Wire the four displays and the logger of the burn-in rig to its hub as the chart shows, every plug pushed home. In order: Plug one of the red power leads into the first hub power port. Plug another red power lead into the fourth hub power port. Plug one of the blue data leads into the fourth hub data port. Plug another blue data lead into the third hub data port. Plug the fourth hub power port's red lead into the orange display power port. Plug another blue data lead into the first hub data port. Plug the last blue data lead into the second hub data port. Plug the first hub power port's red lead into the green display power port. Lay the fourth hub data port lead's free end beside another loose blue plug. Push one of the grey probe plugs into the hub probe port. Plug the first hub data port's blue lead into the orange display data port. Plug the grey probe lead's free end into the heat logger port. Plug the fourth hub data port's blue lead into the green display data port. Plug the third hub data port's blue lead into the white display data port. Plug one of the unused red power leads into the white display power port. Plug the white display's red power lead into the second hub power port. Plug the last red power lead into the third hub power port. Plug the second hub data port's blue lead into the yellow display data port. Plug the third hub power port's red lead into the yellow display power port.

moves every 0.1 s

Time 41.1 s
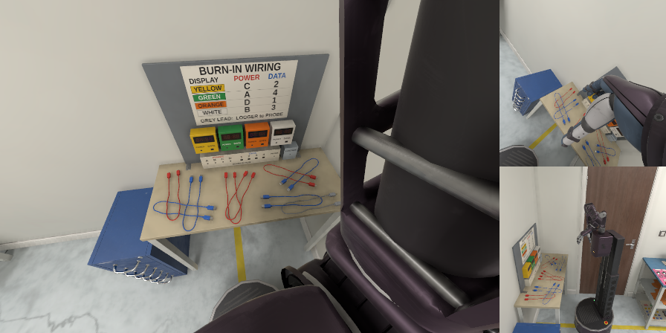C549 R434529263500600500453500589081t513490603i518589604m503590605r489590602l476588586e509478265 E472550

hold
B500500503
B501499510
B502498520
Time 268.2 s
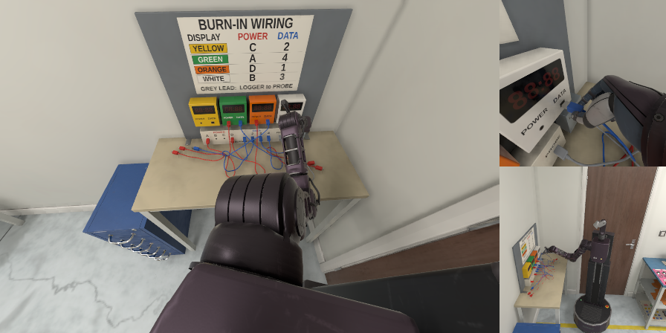C552 R552615401490574567598497519005t515527604i513551606m506538553r491536547l482535543e536612304 E422552

R498499505
R498499503
Rt502512497i502487496
Rt502514496i502485495
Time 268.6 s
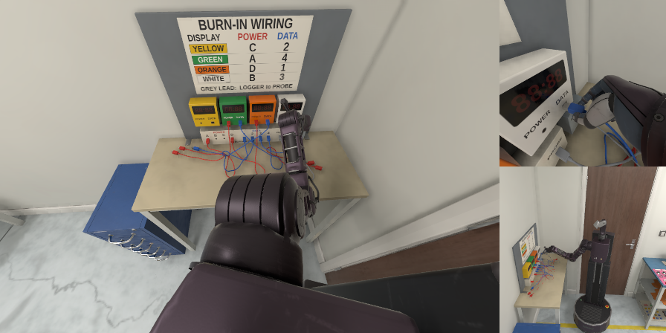C552 R552615402490574567598497519005t512527604i513550605m506538553r491536547l482535543e536611306 E422552

Rt503516495i503483493
R498500501t504519493i504480491
R498500499t504521492i504477490
R498500497i504478490
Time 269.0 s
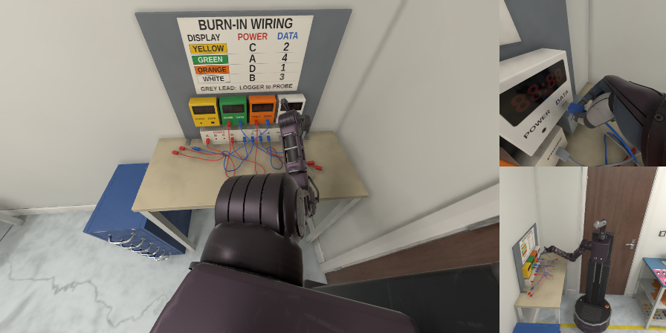C552 R552615402490574567598497519004t513527604i513550605m506538553r491536547l482535543e536612305 E422552

R499500495
R500499494t503518493i503482492
R500499495t501512497i501488496
Rt501509497i499490496
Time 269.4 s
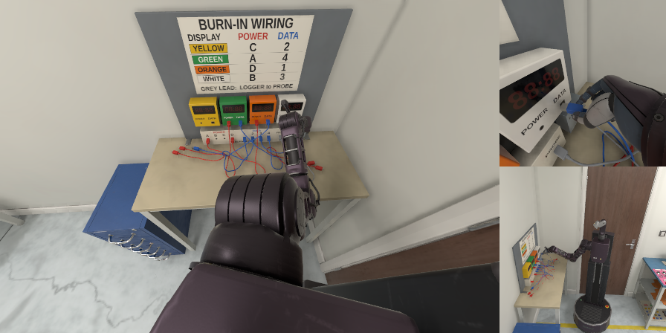C552 R552615400490574567598497519004t513527604i517550606m506538553r491536547l482535543e536612303 E422552

Rt502509498
Rt503510497
hold
R498499500500502500500
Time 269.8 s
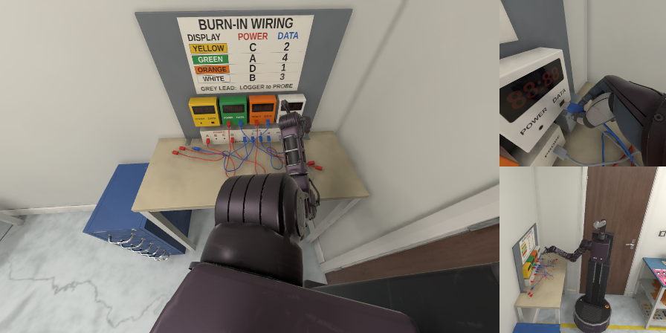C552 R552615400490574567598497519005t514526604i513550605m506538553r491536547l482535543e536612303 E422552

R497498500500508500500
R497497501500512500500e479502514
R497498503500509500500e479503513
R498499504e485501510
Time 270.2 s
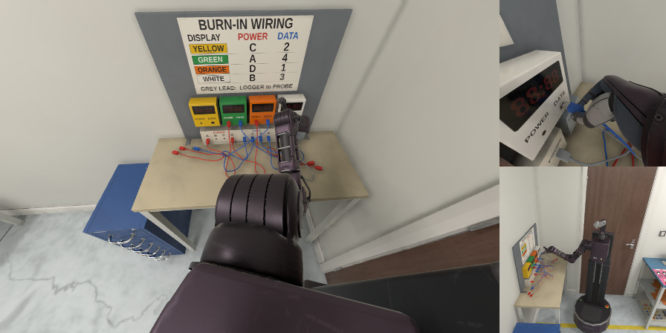C552 R552615401497574568600497507005t514526604i513550605m506538553r491536547l482535543e530613307 E422552

R498499504t500511497e490501507
R498499503e491500505
Re495500503
hold
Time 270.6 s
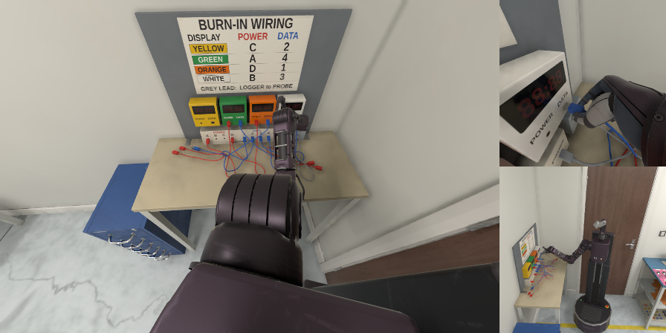C552 R552615402498574568600497507005t513526604i513550605m506538553r491536547l482535543e527613309 E422552

Rt501513496i502487496
Rt502515495i503485495
Rt503521492i504480491
R499499502t504528487i506473485e495499504
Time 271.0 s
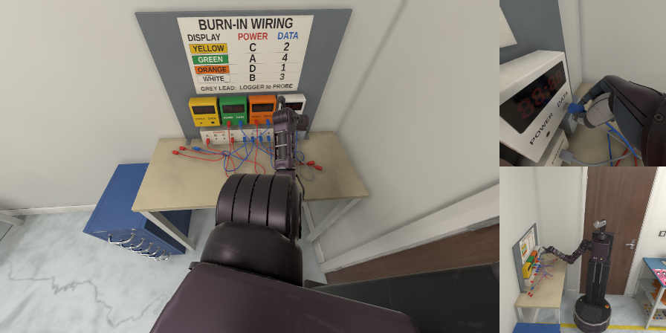C552 R552615402498574568600497506004t513527604i513550605m506538553r491536547l482535543e527613309 E422552

R498500504t504530485i506470483e492500505
R497500505t504531485i506471484e490500506
R497500505e490499506
R497499506e490499506
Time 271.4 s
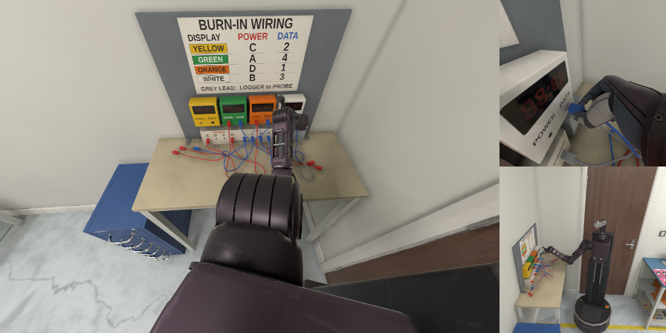C552 R551615404498574567600497506004t512528604i513550605m506538553r491536547l482535543e523614311 E422552

R496499506e490499506
R496500506e490499507
R495500507e490498507
R495500508e491498507
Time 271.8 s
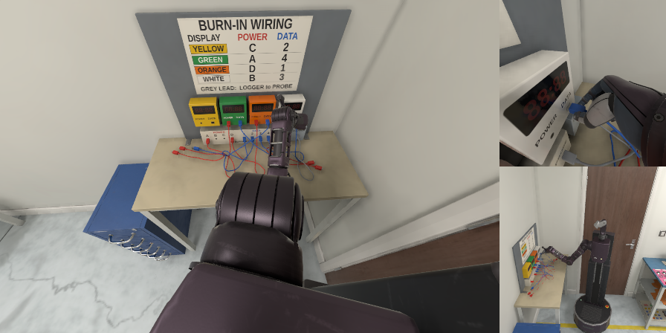C552 R551615405498574567600497506003t511528604i513550605m506538553r491536547l482535543e519614314 E422552

R495500509t506529486e491498507
R494500510e490497507
R494500510e491497507
hold
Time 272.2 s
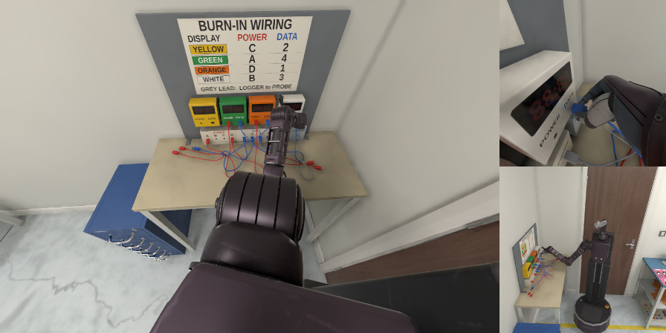C552 R550615406498574567600497506003t509530603i513552606m506538553r491536547l482535543e515614316 E422552

hold
hold
R495501509
R496501511e494497506
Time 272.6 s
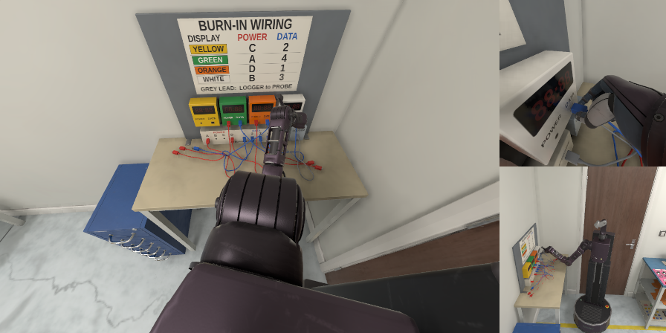C552 R550615407499574567600497506002t509530603i513552606m506538553r491536547l482535543e514613316 E422552

hold
hold
hold
R497500503500499500500t506521491i505474488e496499502
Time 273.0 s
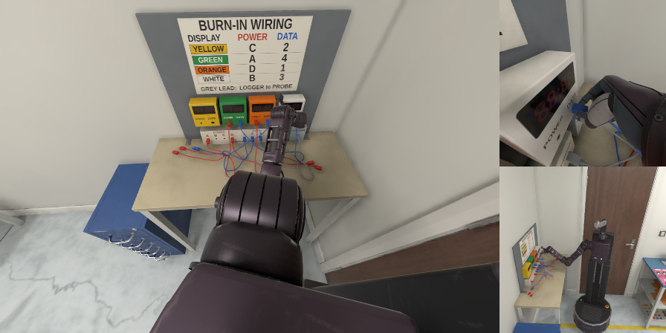C552 R551615407498574567600497506002t508530603i513552606m506538553r491536547l482535543e513613317 E422552

R498499500500500500500t502507498i501491498e493500501
R498499500t500499500i500501500e492500502
R498497499t500497500i500503500e491499503
R499490495500500500500t500495500i500504499e488498504
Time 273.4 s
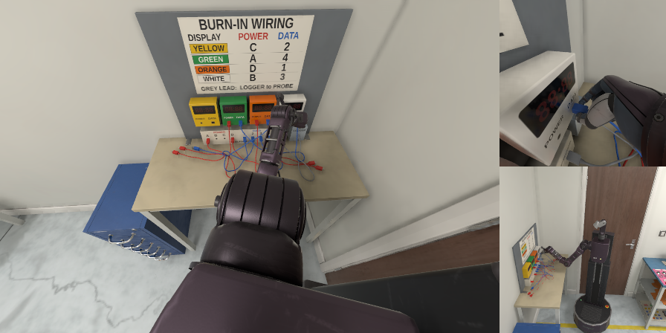C552 R551614406498574567600497505006t507528603i512556606m506538553r491536547l482535543e510613316 E422552

R500482488500502500500t503491501i500505499m500498503r500500501l500500502e484498505
R501484481500508500500t504493501m500498504r500498505l500499503e477498504
R502491477500515500500t504495501i500502500m500499506r500499504l500498505e471497504
R503498478499519500500i500499500m500500505l500499503e468495504
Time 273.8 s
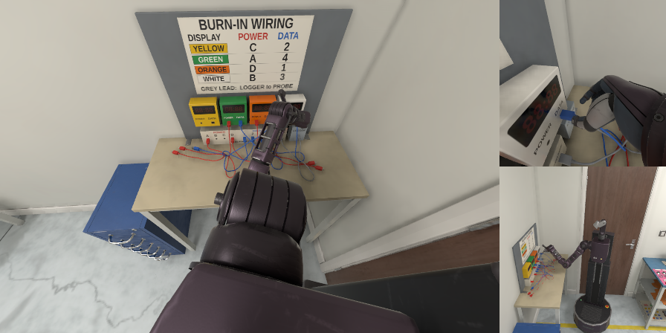C552 R552609398508574566600498491015t511521604i512560605m506536558r492535551l482533547e501612318 E422552

R504502479499520500500i500499500m500501505r500500502l500500503e469493505
R504504480499520500500m500500502e471491506
R504505480500519500500m500500502r500500502e473490506
R504506481500519500500t501500500r500500502l501500501e476489506
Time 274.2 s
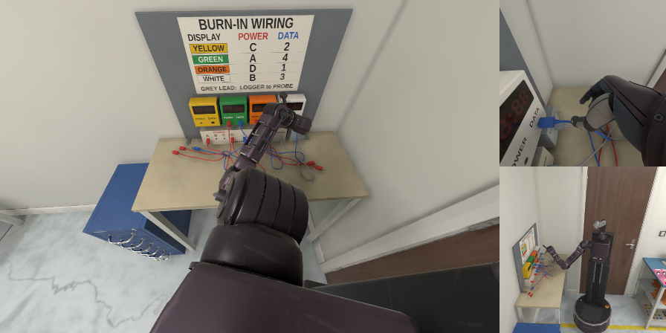C552 R555611390525575562593498465015t512520604i512559605m506536561r492535553l481533549e489609320 E422552

R504507481499520500500e479488507
R504509480499520501500e481487507
R504512481500520501500r500499501e484487507
R504514481500520500500e487488507
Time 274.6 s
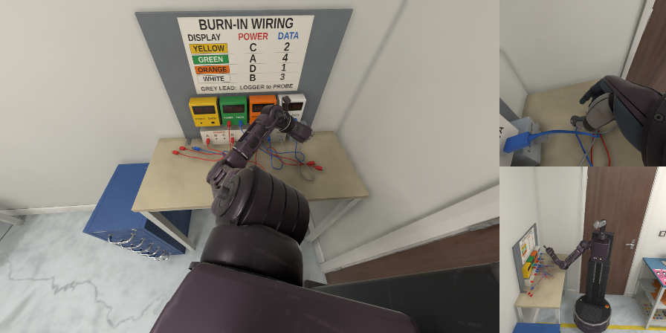C552 R557615382540576552580499439015t513520604i512559605m506536562r492534555l482533549e480604322 E422552

R505516481500519500500e491489508
R505517481500519501500l500499501e494489508
R505518481500519501500e497488510
R505520481499519501500e499486511
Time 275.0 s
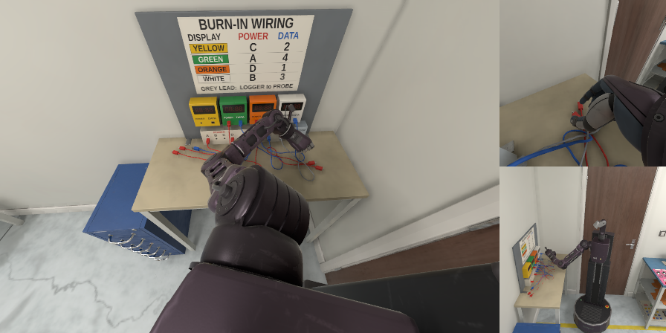C552 R560623374552576539560499420015t513520604i512559605m506536562r492534555l482532550e477599325 E422552

R505523482500519501500e501486513
R504531485500515500500e505492509
R502537490500510500500
R501532494500506500500
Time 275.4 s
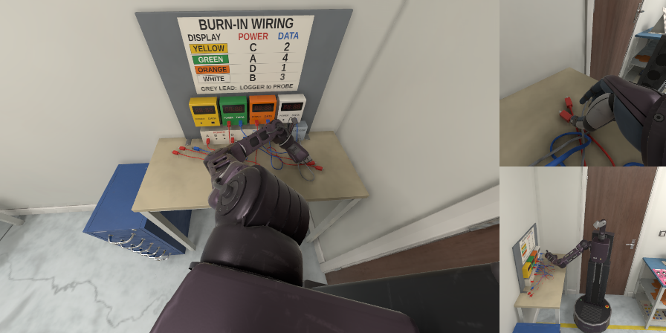C552 R562636368558576528544500410015t513520604i512559605m506536562r492534555l482532550e479597328 E422552

R500523497
R499511498500500501500
hold
R499500499
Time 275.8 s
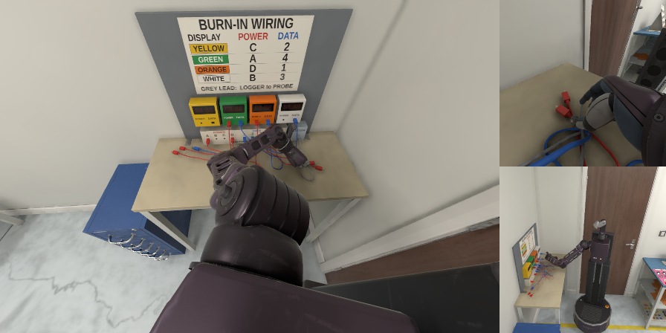C552 R562641368558577527543500410015t513520604i512559605m506536562r492534555l482532550e481599327 E422552

hold
R501500500
R507503504500503500500
R513507508500506500500
R518510511500508500500
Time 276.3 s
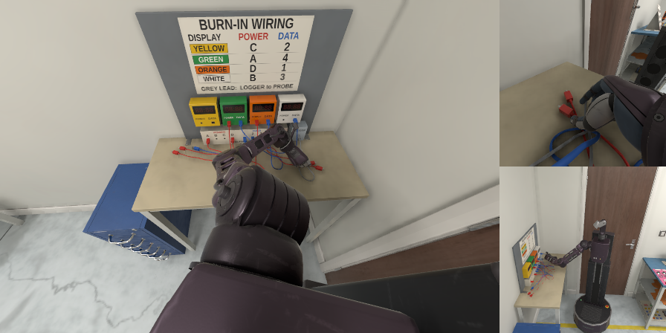C552 R565643370559577525539500408015t513520604i512559605m506536562r492534555l482532550e486599330 E422552

R518511511501508500500
R513511507501505500500
R506511503
R501507500
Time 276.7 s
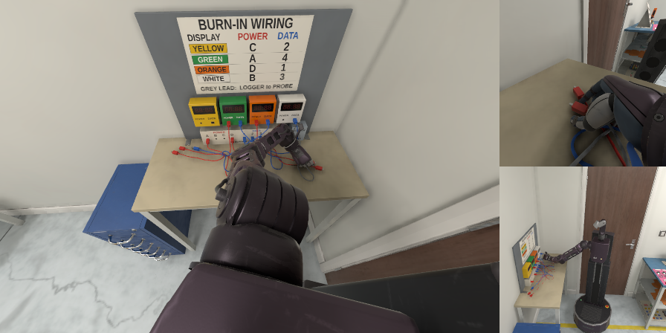C552 R570648373561576520532500405015t513520604i512559605m506536562r492534555l482532550e499597333 E422552

hold
R500501499
hold
Rt499504500i500495500
hold
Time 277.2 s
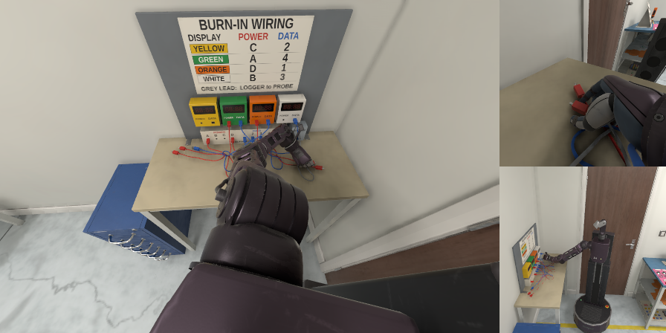C552 R570648373561576521532500405015t513520604i513559605m506536562r492534555l482532550e500597333 E422552

R500500499i500495500
Rt500504501i500494500
Ri500494500
Rt500504500i501494500
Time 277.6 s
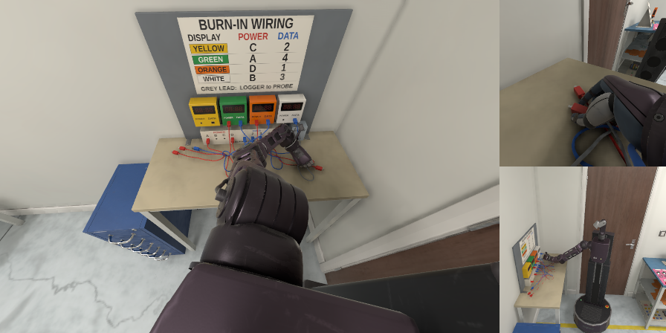C552 R570648373561576521532500405008t513524605i513553606m506536562r492534555l482532550e500597333 E422552

Rt499506500i501493500
Rt499504499i500496499
Rt500509497i501491497r500500499l500501499
Rt500515495i502486495m500500498r500500498l501500498
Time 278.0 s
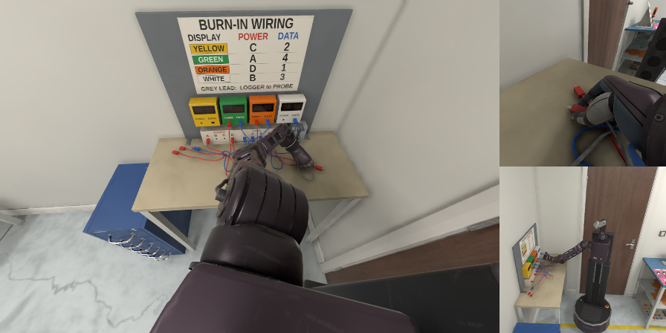C552 R570648373561576521532500405005t513526605i513550606m506536562r492534555l482533550e500597333 E422552

Rt501517495i503484495m500500497r500500497
Rl501500498
Rm500500497r500500498l501500498
Rt500516495i502484494m500500497r500500498
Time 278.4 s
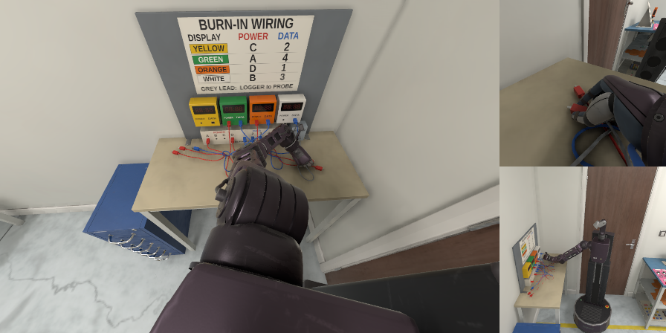C552 R570648373561576521532500405004t514527605i514550607m506536558r492533552l483533547e500597333 E422552

Rr500500498l500500498
Rm500500497r500500498l500500498
hold
Rm500500497r500500498l500500498
hold
R500499499t500518494i502482493m500501499r500501498l500501499
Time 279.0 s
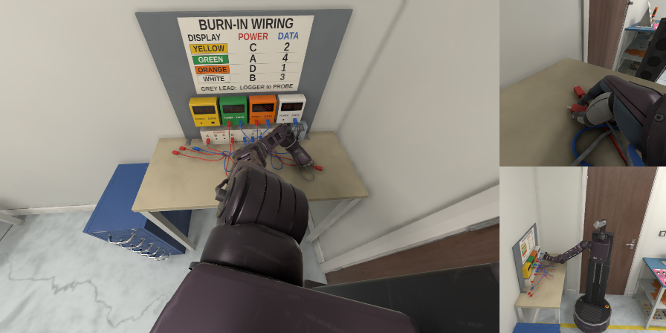C552 R570648373561576521532500405004t514527605i514550606m506536554r492533549l482533544e500597333 E422552

R502492498t502524491i504475489
R505486494t502525490i505475488m500501499
R507487482500499500500t501519493i503481492r500501499l500501499
R507493470500498500500t501513496i503486495e477509490
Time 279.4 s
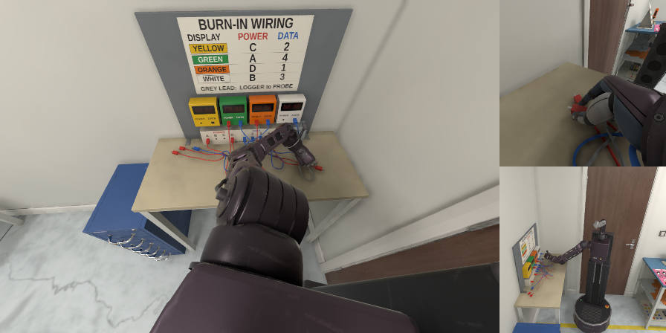C552 R573644369560577522533500406004t513527605i513550606m506538553r492535548l482534543e496598332 E422552

R505498463500497500500t501515496i503485495e474511487
R503499461500496500500t501517495i503483494r499501499l500501500e476511485
R499499461499496499500t501520493i502481492e476511482
R494500461499495499500t502517494i502483493e474510481
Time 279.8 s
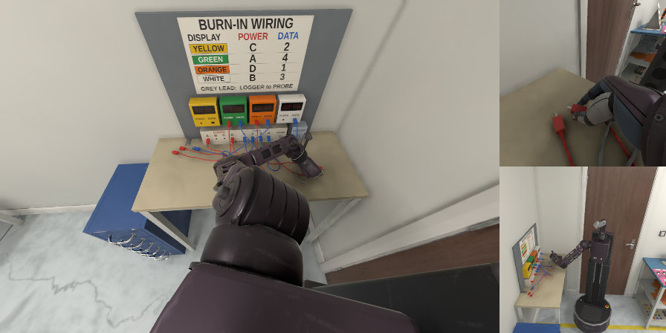C552 R573644353559577525539500408004t512527605i514550606m506537553r491535547l482535543e485602326 E422552

R488501463500495499500t502515495i502485494r500501500
R484501465500494500500t502514496i502486495
R478501470500492500500i500486495
R472500477500489499500
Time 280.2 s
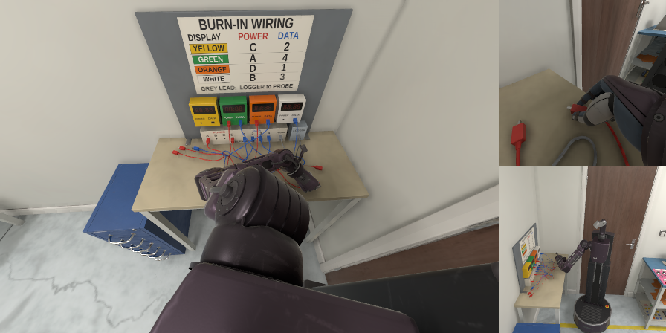C552 R566644340556577532549501413004t512527605i514550606m506537552r491536547l482535543e472605316 E422552

R467498487500486499500
R465496496500484500500
R469490504500482500500
R474484509500481500500
